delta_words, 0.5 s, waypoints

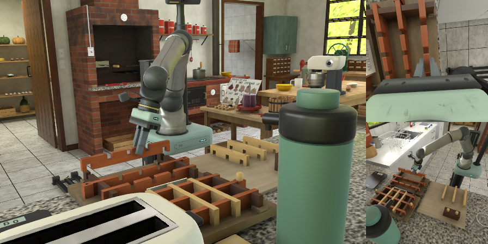R -146 299 958, -28 94 -21, -59 0 81, 13. Base. Camera 395, -1 22 98, 100 3 0

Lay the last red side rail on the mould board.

R right 1 down 4 tipaway 0 close 13 B500500500
